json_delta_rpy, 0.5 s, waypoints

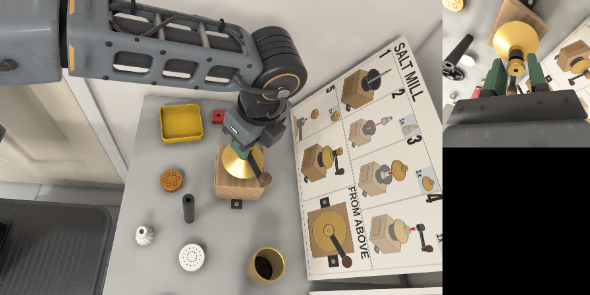R 669 159 930, 1 0 -100, 73 68 0, 35. Camera 596 -111 1380, 5 49 -87, 100 5 8

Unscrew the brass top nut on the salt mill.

{"arm": {"position": {"x": -1.0, "y": -0.5, "z": -0.4}, "rotation": {"roll": 0.0, "pitch": -0.1, "yaw": -55.5}}}
